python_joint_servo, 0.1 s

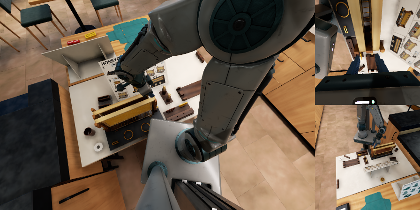R joints -31 12 29 130 -30 53 -40, 289 240 1068, 18 -28 -94, 85 53 0, 42. Torso joints 611. Base. Head 8 66. Camera -18 158 1599, 40 6 -91, 14 -99 0
arm.servo_j([-0.547, 0.214, 0.511, 2.277, -0.518, 0.919, -0.706])
arm.gripper.move(0.042)
torso.move(0.611)
base.move(0.000, 0.000, 0.000)
head.move(0.139, 1.150)

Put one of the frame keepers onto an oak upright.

arm.servo_j([-0.442, 0.179, 0.450, 2.345, -0.541, 0.834, -0.797])
head.move(0.137, 1.148)
